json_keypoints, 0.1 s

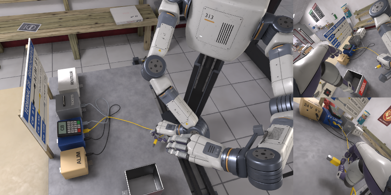R 499 -63 863, 11 -32 -94, 7 -94 33, 0, tips 18 35 106, 19 51 109, 7 44 63, -10 42 56, -22 41 51. L 652 92 1179, -11 -33 -94, -2 94 -33, 96, tips 15 12 123, 21 -106 124, 4 -106 125, -13 -107 122, -28 -104 102. Base. Camera 976 84 1774, -58 -26 -77, -47 88 6
{"right": {"points": [486.0, -24.4, 975.6, 498.4, -53.9, 859.5, 499.9, -72.7, 866.2], "thumb": [17.7, 34.9, 106.3], "index": [19.1, 50.5, 108.8], "middle": [6.9, 44.1, 63.1], "ring": [-10.0, 41.6, 56.5], "little": [-21.6, 41.2, 51.4]}, "left": {"points": [665.4, 131.9, 1291.5, 650.2, 147.3, 1160.0, 653.0, 37.7, 1198.1], "thumb": [15.1, 12.0, 123.1], "index": [21.1, -105.7, 124.2], "middle": [4.0, -106.2, 125.3], "ring": [-12.5, -106.9, 121.6], "little": [-28.1, -104.4, 102.2]}, "base": [0.0, 0.0, 0.000]}

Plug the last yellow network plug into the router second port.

{"right": {"points": [486.0, -24.0, 975.4, 498.1, -53.5, 859.3, 499.6, -72.3, 865.9], "thumb": [18.8, 44.5, 101.3], "index": [22.1, 39.5, 100.9], "middle": [6.8, 44.6, 62.9], "ring": [-10.2, 43.2, 55.8], "little": [-21.4, 41.7, 50.8]}, "left": {"points": [665.4, 132.1, 1291.6, 650.2, 147.4, 1160.0, 653.0, 37.9, 1198.1]}}
